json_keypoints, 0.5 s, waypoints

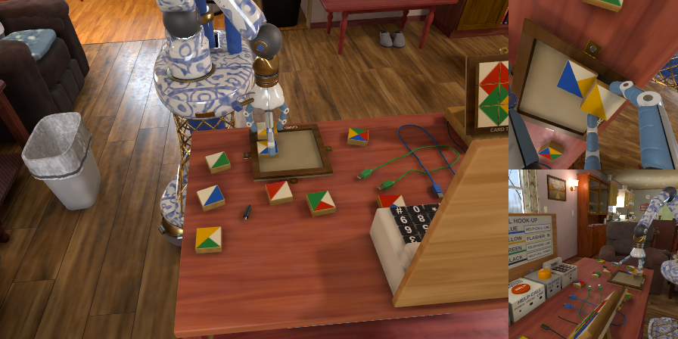R 378 214 838, -1 0 -100, -100 2 1, 109, tips 0 -112 126, 33 17 148, -33 17 149. Base. Camera 1139 129 1426, -72 4 -69, 10 99 -4
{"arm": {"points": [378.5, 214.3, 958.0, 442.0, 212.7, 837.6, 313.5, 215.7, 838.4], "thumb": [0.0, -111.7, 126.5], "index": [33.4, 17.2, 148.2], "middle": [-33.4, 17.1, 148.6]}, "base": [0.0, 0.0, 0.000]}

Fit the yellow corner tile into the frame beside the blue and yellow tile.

{"arm": {"points": [372.7, 212.0, 949.2, 429.6, 211.9, 829.3, 315.9, 214.5, 829.2], "thumb": [0.0, -111.2, 126.5], "index": [25.8, 15.8, 146.8], "middle": [-25.7, 15.6, 147.5]}}
